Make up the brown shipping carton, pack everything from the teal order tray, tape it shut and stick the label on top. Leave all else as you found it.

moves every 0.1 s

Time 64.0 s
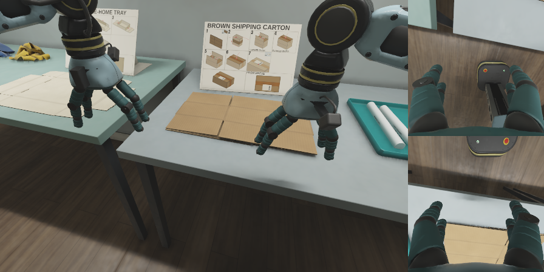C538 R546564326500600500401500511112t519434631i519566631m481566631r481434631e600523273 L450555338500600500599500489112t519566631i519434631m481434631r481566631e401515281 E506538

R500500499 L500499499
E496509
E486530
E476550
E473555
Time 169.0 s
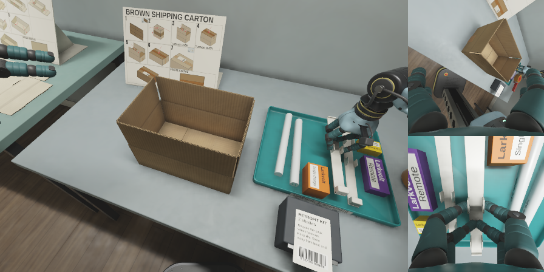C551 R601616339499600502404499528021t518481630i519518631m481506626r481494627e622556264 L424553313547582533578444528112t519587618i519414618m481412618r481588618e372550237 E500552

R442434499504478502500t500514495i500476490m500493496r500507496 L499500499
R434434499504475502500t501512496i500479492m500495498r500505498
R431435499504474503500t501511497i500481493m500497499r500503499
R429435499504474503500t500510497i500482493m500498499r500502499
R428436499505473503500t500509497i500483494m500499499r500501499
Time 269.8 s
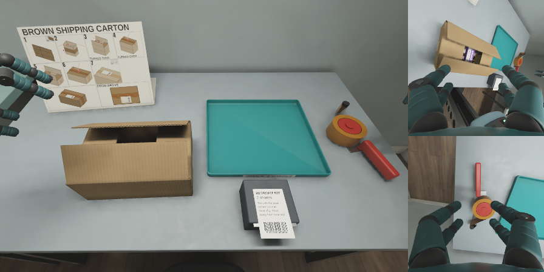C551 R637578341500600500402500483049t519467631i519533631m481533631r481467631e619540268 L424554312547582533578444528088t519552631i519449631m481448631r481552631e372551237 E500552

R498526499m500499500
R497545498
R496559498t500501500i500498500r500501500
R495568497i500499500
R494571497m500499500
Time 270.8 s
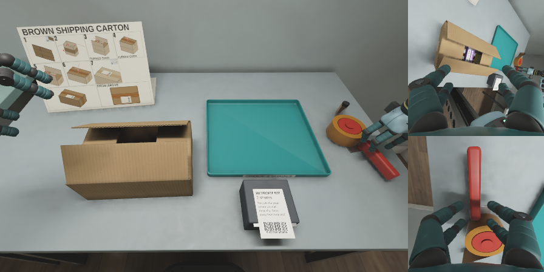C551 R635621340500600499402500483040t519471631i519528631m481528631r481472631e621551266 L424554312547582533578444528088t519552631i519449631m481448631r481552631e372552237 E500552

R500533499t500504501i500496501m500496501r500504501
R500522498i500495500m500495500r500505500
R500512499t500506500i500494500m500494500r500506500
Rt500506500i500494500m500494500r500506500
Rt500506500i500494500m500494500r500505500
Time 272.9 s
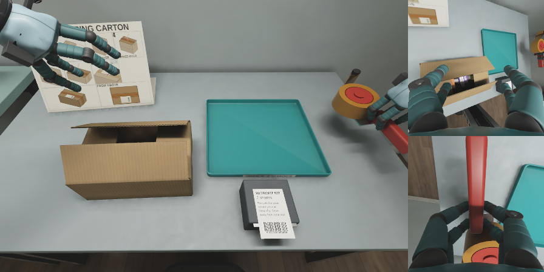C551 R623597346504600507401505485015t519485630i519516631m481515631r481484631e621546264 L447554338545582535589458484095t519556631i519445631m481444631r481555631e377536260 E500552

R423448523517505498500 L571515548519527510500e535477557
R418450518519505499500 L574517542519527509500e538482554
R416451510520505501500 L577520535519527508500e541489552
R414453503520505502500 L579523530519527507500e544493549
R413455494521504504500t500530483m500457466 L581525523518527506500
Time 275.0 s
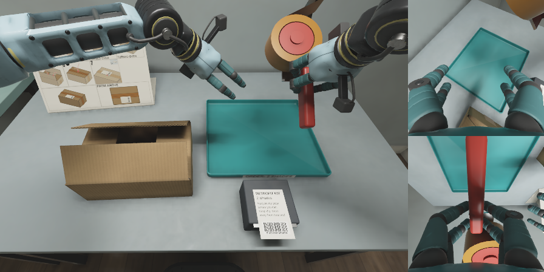C551 R556563341500582557400500500015t519485630i519516631m481515631r481484631e618537269 L512573359557574535553500415095t519556631i519445631m481444631r481556631e415532299 E500552

B496512498
B493521497
B490529496
Rt500529484i500456466 L496498497 B488536494
B486544493
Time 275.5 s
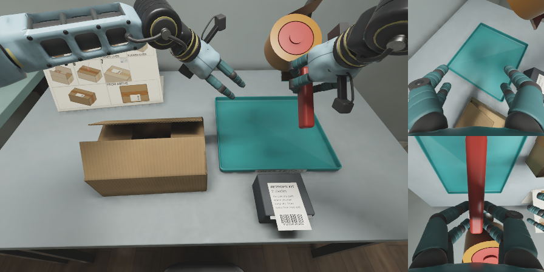C551 R555563341500582557400500500015t519485630i519516631m481515631r481484631e619537270 L512573358557574535553500415095t519556631i519445631m481444631r481556631e417532299 E500552

B483551492
B481556491
B480560491
B479564490
B478568490
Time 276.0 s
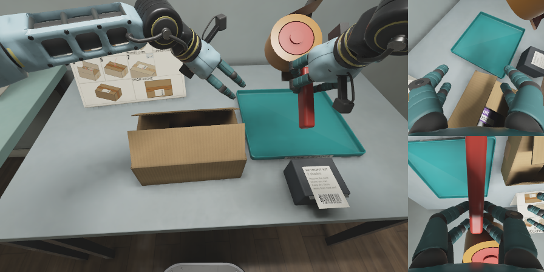C551 R556563341500582557400500500015t519485630i519516631m481515631r481484631e621537271 L512573359557574535553500415095t519556631i519445631m481444631r481556631e418532299 E500552

B478569489
B478569489
B478569489
B478567490
B479564490
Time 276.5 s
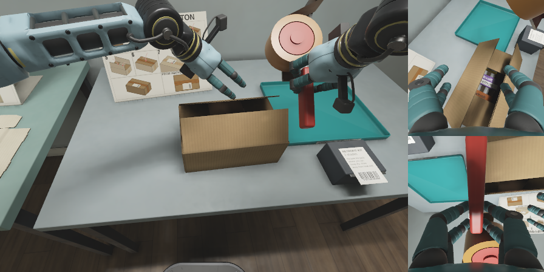C551 R556563341500582557400500500015t519485630i519516631m481515631r481484631e621537271 L512573359557574535553500415095t519556631i519445631m481444631r481556631e419532300 E500552

B480560491
B482555491
B484549492
B486542493
B488535495
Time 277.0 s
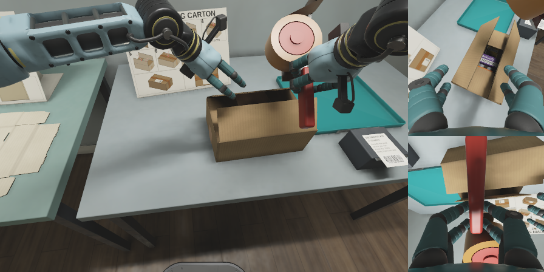C551 R556563341501582557400501500015t519485630i519516631m481515631r481484631e620537270 L512573359557574535553500415095t519556631i519445631m481444631r481556631e418532299 E500552

B491527496
B494519497
Rt500529485i500456465m500456465 B497510498
hold
hold
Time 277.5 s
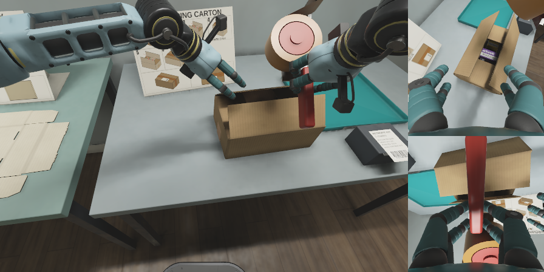C551 R556563341500582557400500500015t519485630i519515631m481515631r481484631e618537269 L512573359557574535553500415095t519556631i519445631m481444631r481556631e416532299 E500552

hold
hold
R498497498
hold
hold
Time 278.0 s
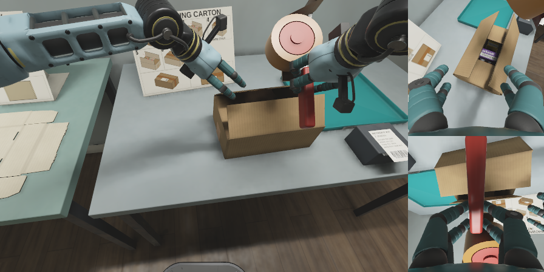C551 R556563341500582557400500500015t519485630i519515631m481515631r481484631e618537269 L512573359557574535553500415095t519556631i519445631m481444631r481556631e415532299 E500552

hold
hold
hold
R495491499500499508500
R491483499499497517500 L498499499
R485471500497495530500
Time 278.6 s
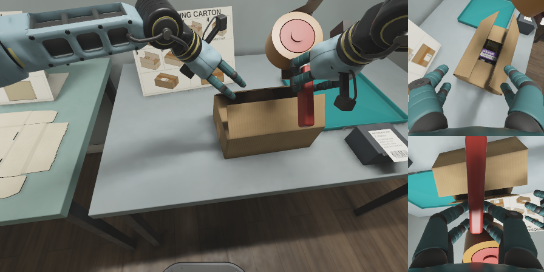C551 R555562341497582557400497500015t519485630i519515631m481515631r481484631e618537268 L512573359557574535553500415095t519556631i519445631m481444631r481556631e415532299 E500552

R481462501496494541500
R476454502495493550500 L498499499
R474450502495492555500
R472447503495491558500
R472446503495491559500
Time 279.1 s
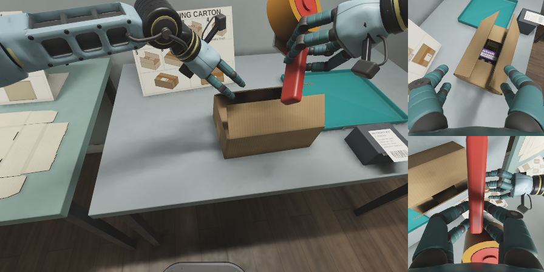C551 R544546342442566547423437494015t519485630i519516631m481515631r481484631e621541263 L512573359557574535553500415095t519556631i519445631m481444631r481556631e415532299 E500552

R472446503494492560500 L498499499
R472447504494492560500
R471448504494492560500
R470449505494492559500 L498500499
R469450505494492559500t500528485i500456464e490529523 L498500500
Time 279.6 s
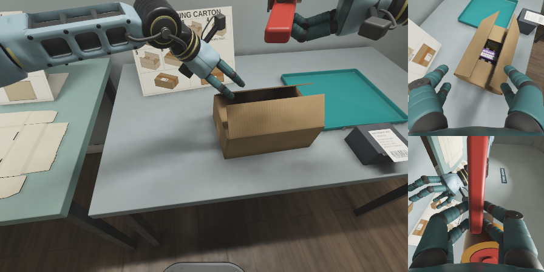C551 R532525343406507533491400496015t519485630i519515631m481514631r481484631e622548264 L511573359557574535553500415095t519556631i519445631m481444631r481556631e415532299 E500552

R469452506493493559500e482543532 L497500500t500499500i500501500m500501500r500499500
R474457512491497559500e470563539
R483466521487502557500e455585540
R503485538480512549500e446594530 L498499499500501500500
R524504552473521539500
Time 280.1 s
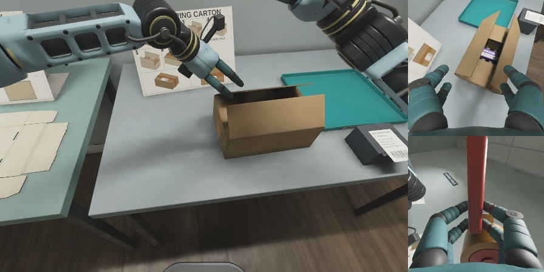C551 R523508349425444535562422509015t519484631i519515631m481514630r481483631e610570277 L511573359557574535553500415093t519555631i519445631m481445631r481555631e415533298 E500552

R543523560467528527500t499529485m500458467r500544467
R555535558464531516500 L499499499
R565543544463532506500e484532487
R572545527462531498500e509509481 L498499499
R576543507464530492500e530490474
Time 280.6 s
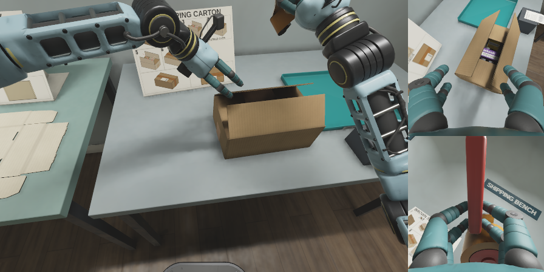C551 R544520370460459582581443511015t518484631i519515631m481514630r481483631e599590275 L511573359557574535552500415093t519555631i519445631m481445631r481555631e415533298 E500552

R574538493466526488500e539478471
R561530486472521488500
R545521486479515489500 L498499499
R526513491487510493500
hold
